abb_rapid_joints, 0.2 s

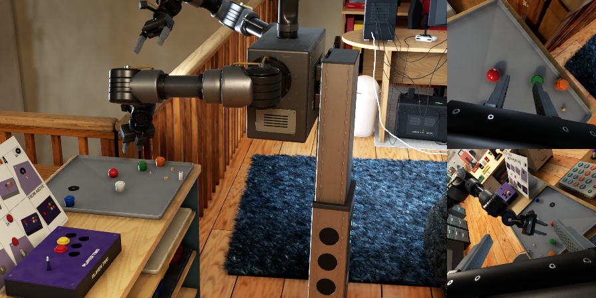R joints 98 47 -67 92 -67 36 -84, 570 -179 1298, 8 82 -57, 87 -33 -36, 110. L joints 89 9 -111 92 -40 -22 -58, 591 -40 966, 41 -40 -82, -70 -71 0, 42. Torso joints 819. Camera -294 1952 1784, 25 -90 -36, -96 -27 0
T_ROB_R: MoveAbsJ [97.7,46.9,-67.4,91.6,-66.9,35.9,-84.3], vmax, fine, tool0;
T_ROB_R: g_MoveTo 110.0;
T_ROB_L: MoveAbsJ [89.1,9.3,-110.6,92.3,-40.2,-22.4,-58.0], vmax, fine, tool0;
T_ROB_L: g_MoveTo 42.3;
Set_torso [819.2];

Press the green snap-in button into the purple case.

T_ROB_R: MoveAbsJ [97.7,46.8,-67.4,91.7,-66.9,35.8,-84.2], vmax, fine, tool0;
T_ROB_L: MoveAbsJ [87.2,3.9,-110.5,87.2,-38.2,-20.4,-62.2], vmax, fine, tool0;
